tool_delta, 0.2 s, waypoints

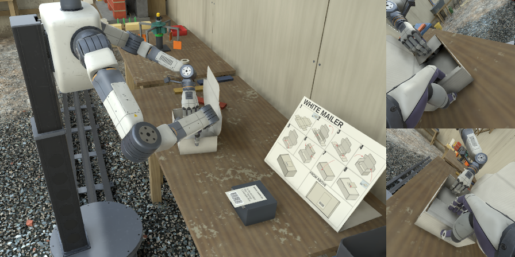R 15 817 1283, -3 98 19, -17 -19 97, 57, tips 15 10 125, 21 81 125, 4 82 125, -12 82 122, -28 84 110. L -25 864 1507, 0 100 -1, -6 1 100, 3, tips 15 -33 123, 21 -52 125, 3 -51 124, -12 -57 120, -27 -49 110. Base. Camera 883, 0 52 86, 100 -1 0

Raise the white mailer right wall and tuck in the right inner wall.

R500499507511500500498t500502500i500500500m500500500r500500500l500500500 L500500501500500500497t501475490i498520490m501506497r500500500l500500500 B500500500
